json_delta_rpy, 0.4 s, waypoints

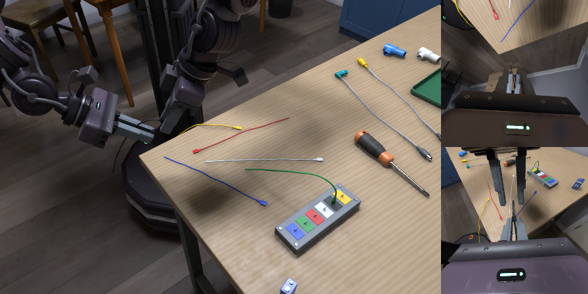R 502 192 131, -27 77 -58, 95 32 0, 9. L 486 234 159, 16 -48 -86, 95 32 0, 26. Camera 951 473 605, -67 -19 -72, -23 97 -4

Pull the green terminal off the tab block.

{"right": {"position": {"x": -0.4, "y": 0.2, "z": 0.1}, "grip": 0.00}, "left": {"position": {"x": -1.4, "y": 65.6, "z": 9.7}, "rotation": {"roll": 9.5, "pitch": -4.3, "yaw": -7.5}, "grip": 0.28}}
